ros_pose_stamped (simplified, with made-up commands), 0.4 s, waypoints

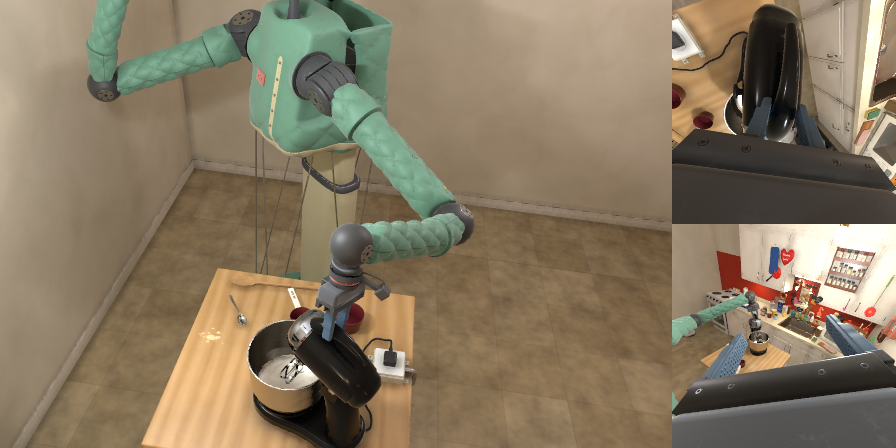R 513 -78 839, 26 96 -7, 90 -21 38, 110. L 530 870 383, 23 13 -96, 94 23 26, 35. Camera 1028 1438 1309, -49 -59 -64, -80 60 6
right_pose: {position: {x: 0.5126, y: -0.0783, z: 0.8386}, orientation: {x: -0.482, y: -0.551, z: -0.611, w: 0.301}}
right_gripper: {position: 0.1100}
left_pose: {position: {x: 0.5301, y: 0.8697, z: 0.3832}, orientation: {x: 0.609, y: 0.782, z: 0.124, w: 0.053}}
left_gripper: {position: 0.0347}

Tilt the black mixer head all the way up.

right_pose: {position: {x: 0.5132, y: -0.0783, z: 0.8383}, orientation: {x: -0.482, y: -0.551, z: -0.612, w: 0.301}}
left_pose: {position: {x: 0.5166, y: 0.9146, z: 0.3899}, orientation: {x: 0.583, y: 0.793, z: 0.041, w: 0.175}}
left_gripper: {position: 0.0000}
